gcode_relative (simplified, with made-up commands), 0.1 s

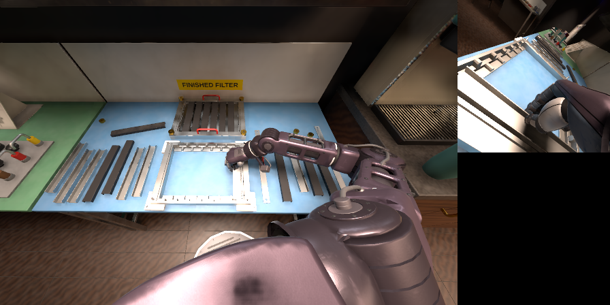R 383 -141 34, 3 7 -100, 39 92 8, 0, tips 13 35 104, 20 43 105, 5 44 105, -8 34 48, -18 34 44. Base. Head -20 56. Camera 117 -27 574, 53 -19 -83, -34 -94 0

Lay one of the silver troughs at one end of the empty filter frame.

G91 G1 X-0.3 Y0.1 Z-4.0
